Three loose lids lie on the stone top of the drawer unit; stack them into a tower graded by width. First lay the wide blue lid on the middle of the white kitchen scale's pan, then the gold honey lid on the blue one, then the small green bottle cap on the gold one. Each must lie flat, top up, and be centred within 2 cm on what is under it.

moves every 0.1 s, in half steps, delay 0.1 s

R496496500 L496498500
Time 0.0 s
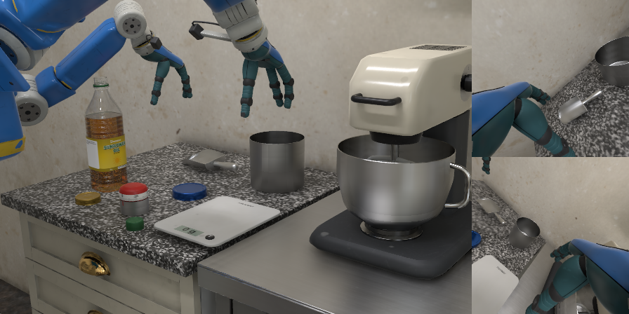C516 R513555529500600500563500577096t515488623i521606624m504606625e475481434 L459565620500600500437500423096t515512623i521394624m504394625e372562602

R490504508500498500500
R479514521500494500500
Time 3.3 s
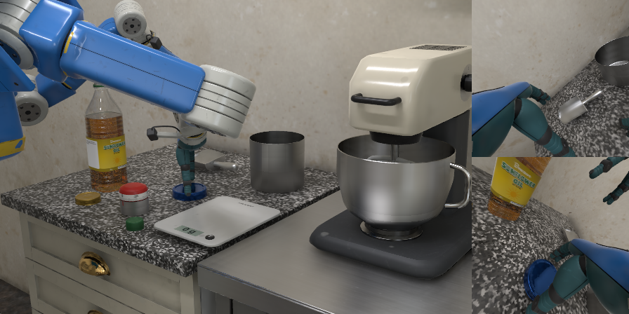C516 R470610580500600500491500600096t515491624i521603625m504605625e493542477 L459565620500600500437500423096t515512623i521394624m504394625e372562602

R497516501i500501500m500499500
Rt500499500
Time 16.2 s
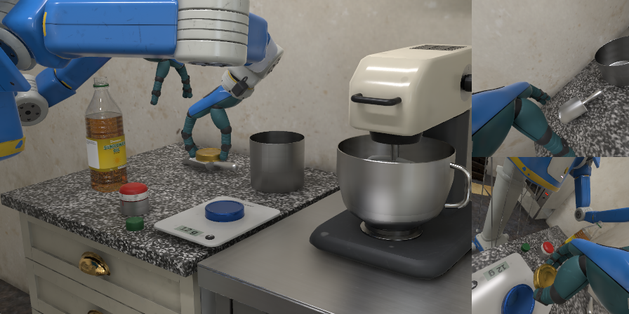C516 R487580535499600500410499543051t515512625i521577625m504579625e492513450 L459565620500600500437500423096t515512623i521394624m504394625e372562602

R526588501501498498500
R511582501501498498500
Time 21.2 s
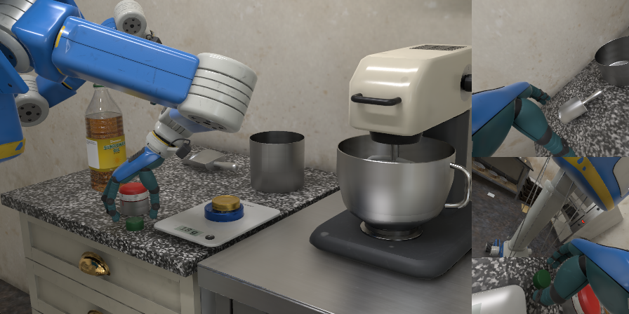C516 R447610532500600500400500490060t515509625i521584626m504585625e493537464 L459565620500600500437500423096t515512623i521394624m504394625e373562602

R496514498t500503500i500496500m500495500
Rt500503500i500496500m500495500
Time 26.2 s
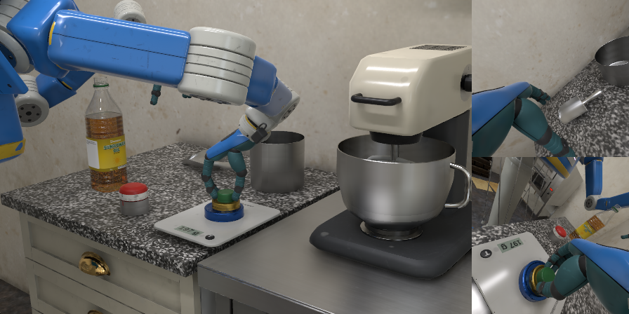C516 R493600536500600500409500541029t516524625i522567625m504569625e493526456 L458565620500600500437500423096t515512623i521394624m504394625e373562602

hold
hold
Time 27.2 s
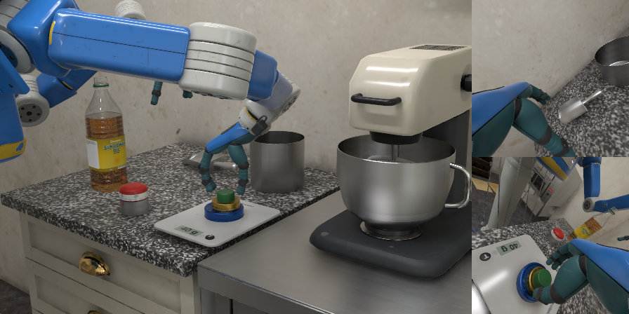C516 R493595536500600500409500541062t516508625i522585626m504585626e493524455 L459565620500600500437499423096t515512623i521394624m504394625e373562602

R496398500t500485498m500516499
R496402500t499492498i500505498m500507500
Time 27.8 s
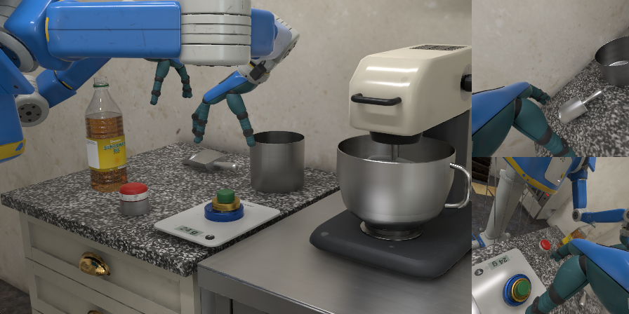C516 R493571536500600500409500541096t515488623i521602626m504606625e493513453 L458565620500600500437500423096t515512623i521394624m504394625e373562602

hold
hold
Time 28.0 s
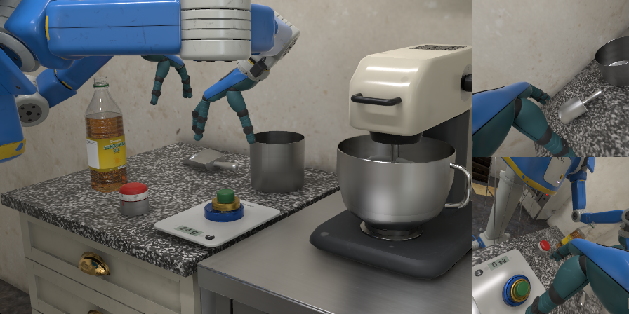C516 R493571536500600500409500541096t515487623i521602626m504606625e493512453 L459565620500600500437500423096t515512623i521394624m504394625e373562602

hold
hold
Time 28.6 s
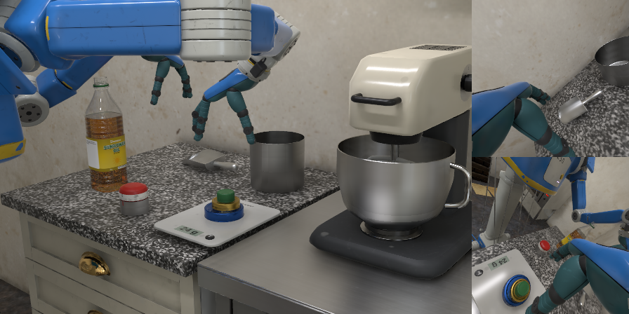C516 R493571536500600500409500541096t515487623i521602626m504606625e493512453 L459565620500600500437500423096t515512623i521394624m504394625e373562602

done
